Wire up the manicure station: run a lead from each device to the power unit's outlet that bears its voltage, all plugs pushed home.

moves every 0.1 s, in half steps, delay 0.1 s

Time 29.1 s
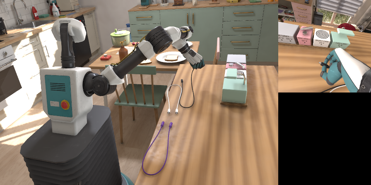C528 R576640573516593532571512431000t518536605i519556607m507545563r490543555l478541551e515572506

R527508443502544504500
R529512431500552506500
R532514423502560507500
R530520421503562506500
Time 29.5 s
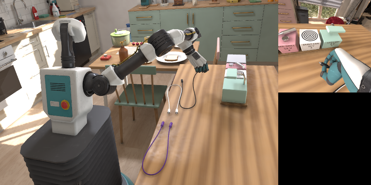C528 R582643560522594527544515411000t518536605i519556607m507545563r490543555l478541551e518576504

R527526421503562506500
R523530423503562506500
R519534427503560506500
R514536436503556503500
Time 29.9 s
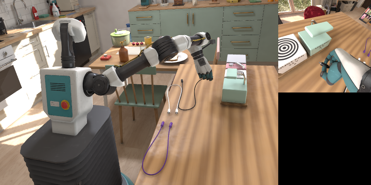C528 R588649545528594519503519402000t518536605i519556607m507545563r490543555l478541551e522583503

R508534445503550503500
R504530452503544503500
R502526460503536503500
R501520470501526501500
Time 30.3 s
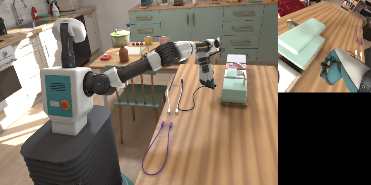C528 R590656535531594511472520406000t518536605i519556607m507545563r490543555l478541551e524589502

R499514477501520501500
R497508486501512499500
R497502492500506500500
R496496496
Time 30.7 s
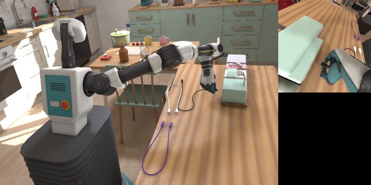C528 R590659532532594509463521410000t518536605i519556607m507545563r490543555l478541551e525591502

R496494499500500500500
hold
hold
R503496494500498500500
R510496493501496499500
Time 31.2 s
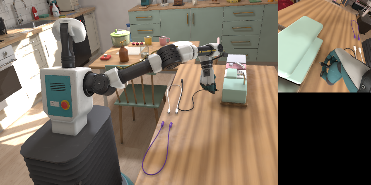C528 R590659532532594509463521410000t518536605i519556607m507545563r490543555l478541551e525591502

R511496491
R510496493
R508494494500498500500
R507494496
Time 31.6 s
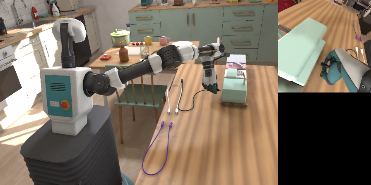C528 R593659531532594510464522409000t518536605i519556607m507545563r490543555l478541551e525592503

R505494494
R505496494
R504496496500502500500
R503496497t502520488i505479484
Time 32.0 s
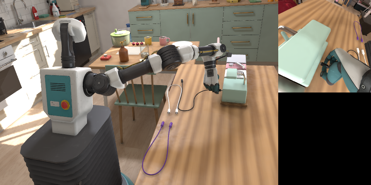C528 R595659530531594510465521409000t518536605i519557608m507545563r490543555l478541551e525593504

R503496497499502499500
R500496497
hold
R499496499501500499500
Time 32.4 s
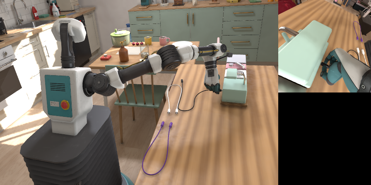C528 R595659530532594509464521409000t518536605i519557608m507545563r490543555l478541551e525593505

hold
hold
R500494497500500500500
R504494496500502500500
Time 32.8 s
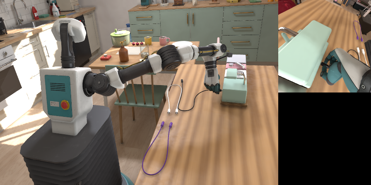C528 R595659530532594509464521409000t518536605i519557608m507545563r490543555l478541551e526593505

R507494496500504500500
R506496497
R506496497500502500500
hold
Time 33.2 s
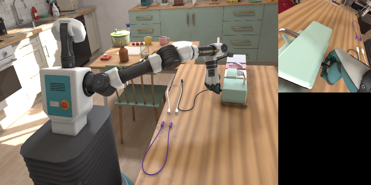C528 R596659530532594508461521410000t517536605i519557608m507545563r490543555l478541551e526594507

hold
R506496497
hold
hold
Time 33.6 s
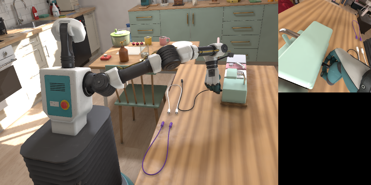C528 R596659530532595508461521410000t517536605i518557608m507545563r490543555l478541551e526594507

hold
hold
R504494496
R505494494
R505492494
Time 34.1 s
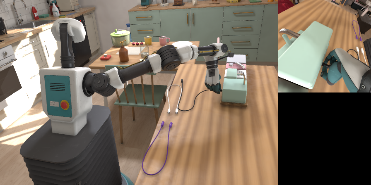C528 R596659530532595508461521410000t516536605i518557608m507545563r490543555l478541551e526594507

R506494497
R503494497501500499500
R503496497
Rt504519489i505479483
